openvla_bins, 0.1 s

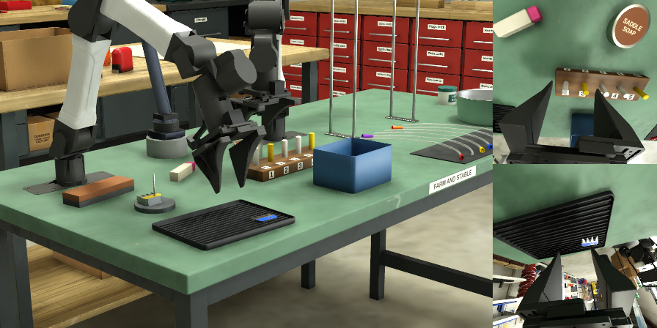R -33 37 1515, 33 93 -16, 78 -18 60, 54. L 10 -87 1818, -1 96 29, 77 -18 62, 75. Camera 490, -1 -97 -26

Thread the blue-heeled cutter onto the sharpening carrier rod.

141 134 124 128 130 129 183 128 128 128 128 128 128 255
